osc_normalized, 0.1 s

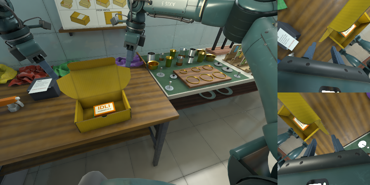R 578 -148 215, 8 19 -98, 89 -46 -1, 50. L 578 155 215, 9 -17 -98, -89 -46 0, 50. Base. Camera 111 -28 439, 72 -25 -64, -33 -95 0

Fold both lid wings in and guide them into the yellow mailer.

[0.012, 0.006, -0.005, -0.001, -0.007, -0.011, 0.09, 0.014, -0.006, -0.007, 0.000, 0.000, 0.000, 0.08, 0.000, 0.000, 0.000]
